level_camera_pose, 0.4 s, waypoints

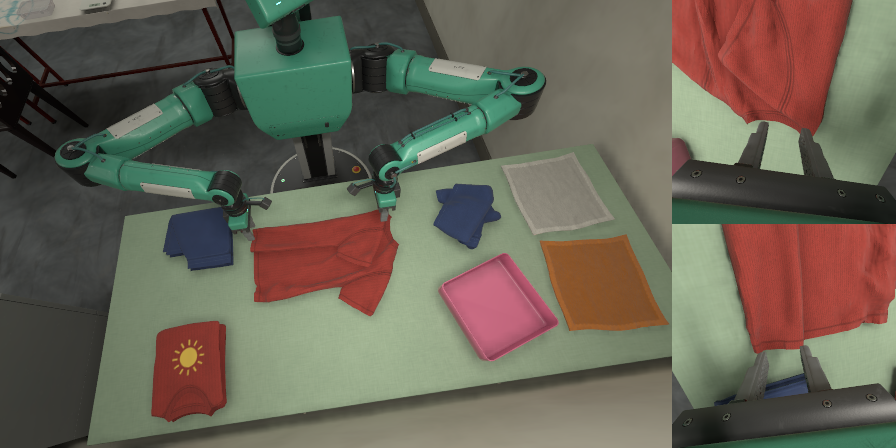R -325 857 364, 2 99 -17, 13 -17 -98, 39. L 90 844 411, 2 98 -18, -13 19 97, 38. Base. Camera 947, -6 91 40, 100 6 0
R419714341502599483513483402039 L522711353502598482487519597038 B500500500

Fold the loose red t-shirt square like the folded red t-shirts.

R423715314500600494513494401039 L515712315501600493487507599041
